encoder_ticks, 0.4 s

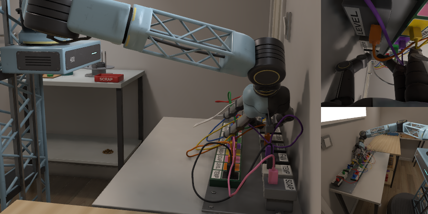R joints 66 88 75 84 142 -62 -1, 764 -146 98, 9 72 -69, -100 4 -8, 12, tips 0 -20 176, 30 105 172, 0 15 178, -30 105 172. Torso joints 597. Base. Camera 673 -1274 394, -17 96 -22, 98 18 0
2798,3050,2901,3006,3662,1339,2039,12,0,-20,176,30,105,172,0,15,178,-30,105,172,597,0,0,2048

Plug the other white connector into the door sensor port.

2798,3056,2901,3001,3659,1337,2028,0,0,-7,171,30,108,170,0,-4,169,-30,108,170,597,0,0,2048
